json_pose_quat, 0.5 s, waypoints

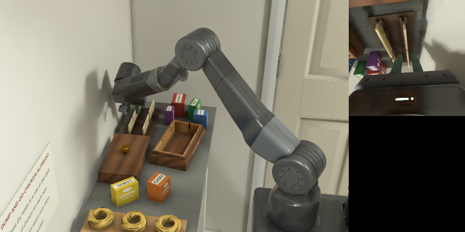R 637 -427 90, 7 -47 -88, 100 1 7, 25. Base. Camera 236 1139 1051, 13 -84 -52, -99 -16 0
{"arm": {"position": [0.637, -0.427, 0.090], "rotation": [0.196, 0.688, 0.684, -0.143], "gripper": 0.025}, "base": [0.000, 0.000, 0.000]}

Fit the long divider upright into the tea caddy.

{"arm": {"position": [0.641, -0.451, 0.043], "rotation": [0.196, 0.687, 0.684, -0.145]}}
